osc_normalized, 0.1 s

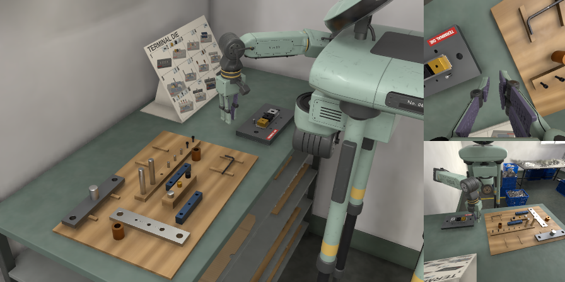R 550 -91 947, 0 -1 -100, 40 92 -1, 18. Base. Camera -77 1091 1707, 43 -72 -54, -86 -51 1

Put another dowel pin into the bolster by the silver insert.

[0.038, 0.135, 0.004, 0.000, 0.000, 0.000, 0.70, 0.000, 0.000, 0.000]
